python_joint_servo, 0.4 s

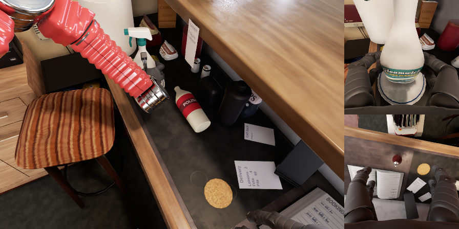R joints 113 27 -90 109 -74 92 172, 441 -59 235, -1 0 -100, -1 100 0, 126, tips 18 -74 147, 18 74 147, -18 74 147, -18 -74 147. L joints -58 140 19 100 -138 78 54, 584 560 94, 39 83 -40, 90 -43 0, 79, tips 18 48 146, 18 -47 147, -18 -48 146, -18 49 146. Torso joints 337. Camera 312 65 584, 38 44 -81, 79 -61 4
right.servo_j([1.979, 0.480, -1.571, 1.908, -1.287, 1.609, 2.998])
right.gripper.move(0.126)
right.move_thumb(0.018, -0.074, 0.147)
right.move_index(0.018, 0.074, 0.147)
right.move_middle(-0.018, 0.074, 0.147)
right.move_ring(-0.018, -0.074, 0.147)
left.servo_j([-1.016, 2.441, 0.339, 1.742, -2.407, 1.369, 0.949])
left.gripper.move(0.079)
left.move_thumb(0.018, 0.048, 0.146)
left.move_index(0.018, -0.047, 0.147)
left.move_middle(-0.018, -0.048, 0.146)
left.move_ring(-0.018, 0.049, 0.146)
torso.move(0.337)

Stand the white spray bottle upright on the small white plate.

right.servo_j([1.979, 0.481, -1.571, 1.909, -1.287, 1.608, 2.999])
left.servo_j([-1.062, 2.452, 0.345, 1.717, -2.418, 1.362, 0.974])
left.gripper.move(0.064)
left.move_thumb(0.018, 0.013, 0.140)
left.move_index(0.018, 0.005, 0.131)
left.move_middle(-0.018, 0.004, 0.132)
left.move_ring(-0.018, -0.004, 0.132)
